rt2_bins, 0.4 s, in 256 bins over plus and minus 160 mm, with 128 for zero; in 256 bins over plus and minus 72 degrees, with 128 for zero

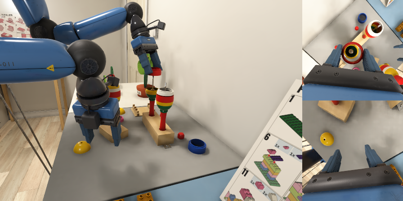R 357 -124 82, 11 24 -97, 90 -43 0, 67. L 561 68 232, 28 -38 -88, -80 -60 0, 58. Base. Camera 347 -536 339, 31 89 -34, 95 -31 4

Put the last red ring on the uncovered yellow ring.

0 129 128 128 128 128 128 74 129 128 109 128 128 128 125 128 128 128
